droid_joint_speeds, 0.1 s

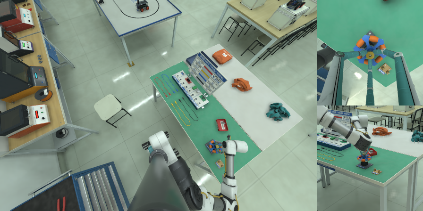R joints 38 43 -53 115 56 -101 129, 494 -209 108, -1 0 -100, 29 -96 -1, 21, tips 0 -17 198, 14 8 198, -15 8 198. Torso joints 485. Base. Camera 3 41 1184, 16 33 -93, 89 -46 0

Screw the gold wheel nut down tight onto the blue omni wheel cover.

[-0.18, -0.15, 0.28, -0.02, -0.15, -0.18, 1.60, 0.97, 0.000, 0.000, 0.000, 0.000, 0.000, 0.000, 0.000, 0.000, 0.000, -0.001, 0.000, 0.000, 0.00]
